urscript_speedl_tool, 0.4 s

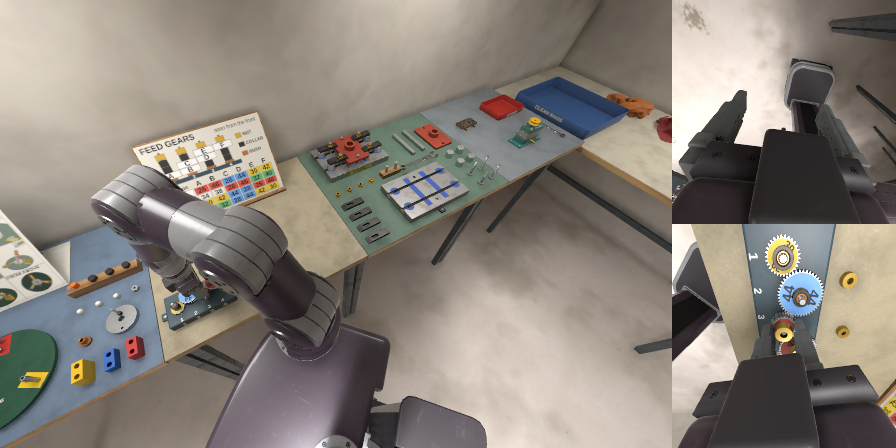R -399 744 294, 0 100 0, -64 0 77, 28. L -481 590 -217, 0 100 0, 30 0 95, 94. Base. Head -72 54. Camera 826, 0 81 58, 100 0 0

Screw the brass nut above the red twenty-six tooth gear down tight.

speedl(in_tool([-0.001, 0.000, 0.000, 0.00, 0.01, -2.20]), a=5) # right
rq_move(180) # right
speedl(in_tool([0.000, 0.000, 0.000, 0.00, 0.00, 0.00]), a=5) # left
rq_move(0) # left
set_base([0.000, 0.000, 0.000])
set_head([0.00, 0.00])
